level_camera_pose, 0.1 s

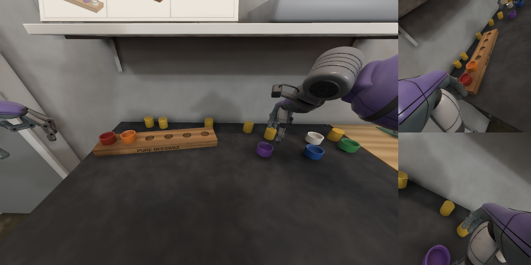R 253 249 364, 0 100 0, 25 0 97, 66, tips 15 6 124, 24 87 126, 7 88 126, -10 40 66. L -424 212 253, 0 100 -1, -58 0 -81, 67, tips 15 -6 125, 24 -87 125, 6 -88 125, -10 -40 66. Base. Head 0 35. Camera 333, 0 57 82, 100 0 0
R563562341500600500525500597066t500500500i500500500m500500500r500500500 L394553313500600499442500419067t500500500i500500500m500500500r500500500 B500500500 E500500

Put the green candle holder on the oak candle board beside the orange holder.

R575562341500600500535500594067i500499500 L394553313500600499442499419067m500501500
